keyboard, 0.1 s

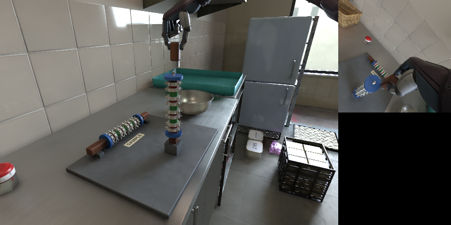R 16 36 530, 0 100 1, -95 -1 30, 11, tips 13 23 104, 13 54 105, 6 38 53, -9 35 47, -18 35 43. Base. Camera 372, 0 40 92, 100 1 0

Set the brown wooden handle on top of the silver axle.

> x11
